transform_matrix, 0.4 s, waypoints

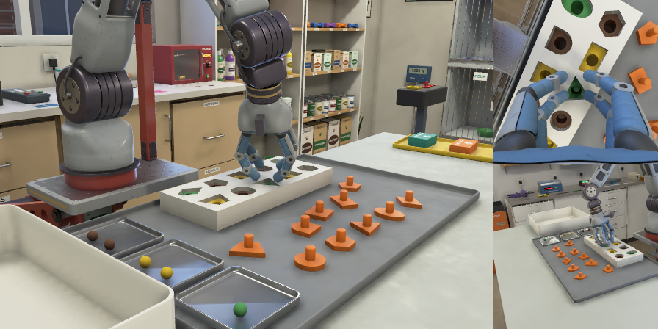R 716 99 65, -16 30 -94, 88 48 0, 22, tips 18 -19 147, 18 19 147, -18 20 147, -18 -20 147. Base. Camera 1270 -583 318, -64 72 -27, 74 67 1
matrix: -0.456 0.875 -0.163 0.716 0.820 0.484 0.305 0.099 0.346 0.005 -0.938 0.065; gripper: 0.022; thumb: 0.018 -0.019 0.147; index: 0.018 0.019 0.147; middle: -0.018 0.020 0.147; ring: -0.018 -0.020 0.147
base: 0.000 0.000 0.000

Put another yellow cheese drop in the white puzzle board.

matrix: -0.456 0.875 -0.163 0.742 0.820 0.484 0.305 -0.049 0.346 0.005 -0.938 0.073
